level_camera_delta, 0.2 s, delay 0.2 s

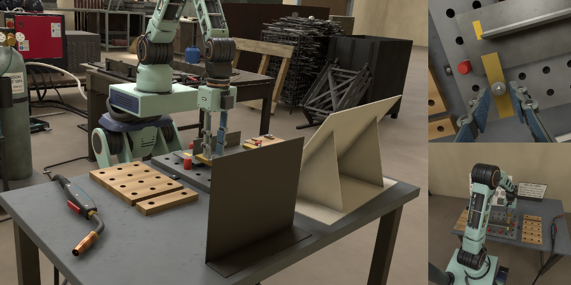R 25 402 1187, 0 100 0, 74 0 67, 36. Base. Camera 488, 2 31 95, 100 -7 0

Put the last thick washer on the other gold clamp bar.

R528450553500500500502 B500500500
